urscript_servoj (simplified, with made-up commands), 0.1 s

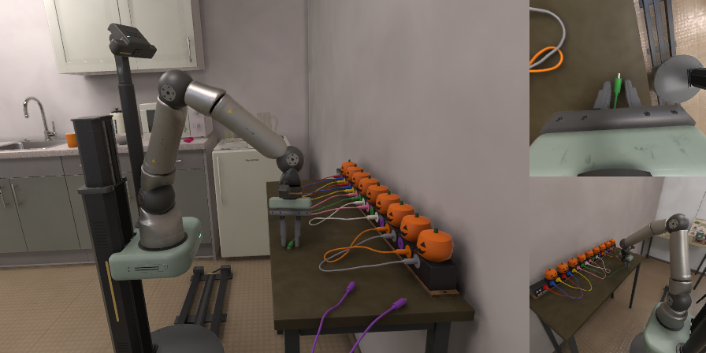R joints 47 23 32 111 -34 53 104, 463 -220 14, -5 -25 -97, -99 17 0, 25. Torso joints 363. Base. Camera 402 -1018 418, 0 97 -26, 100 -1 -5
servoj([0.8216, 0.4006, 0.5580, 1.9341, -0.5970, 0.9218, 1.8220])
rq_move(198)
set_torso([0.363])
set_base([0.000, 0.000, 0.0000])

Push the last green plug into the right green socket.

servoj([0.8160, 0.4040, 0.5554, 1.9285, -0.5962, 0.9267, 1.8314])
rq_move(255)
set_base([0.000, 0.000, -0.0006])
